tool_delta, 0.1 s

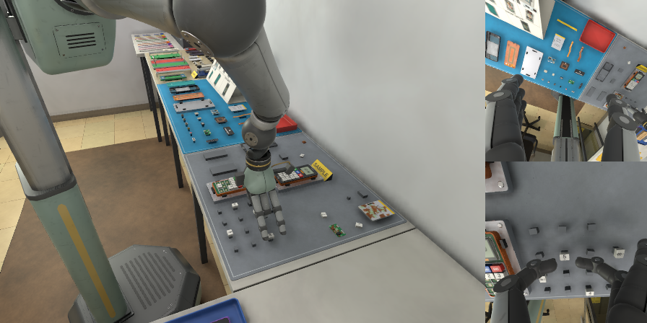R 39 530 557, 1 100 1, 36 0 -93, 25, tips 0 -22 129, 23 103 129, 0 21 131, -23 103 129. L -59 127 1158, 0 100 0, 65 0 -76, 126, tips 0 76 145, 23 -74 147, 0 -74 147, -23 -74 147. Base. Camera 557, 0 56 83, 100 0 0

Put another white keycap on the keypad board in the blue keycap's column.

R499499507500500500493t500504501i500500500m500495500r500499500 L500500500500500500500 B500500500
